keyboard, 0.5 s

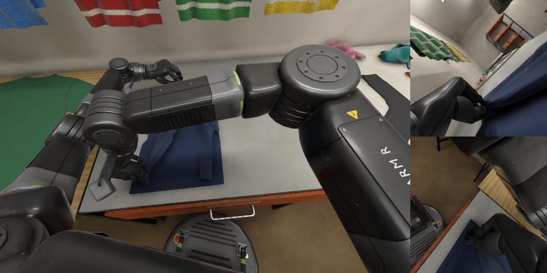R -186 401 134, 32 95 4, -94 32 -10, 0, tips 16 43 124, 21 55 127, 3 52 127, -13 47 122, -28 49 110. L -121 409 539, 67 72 18, -74 67 3, 0, tips 16 -36 125, 21 -51 126, 2 -49 125, -13 -47 121, -27 -49 110. Base. Head 11 49. Camera 631, -2 84 54, 100 3 0

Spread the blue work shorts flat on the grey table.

R> f23 s3 k1 j2 L> a2 f10 s1
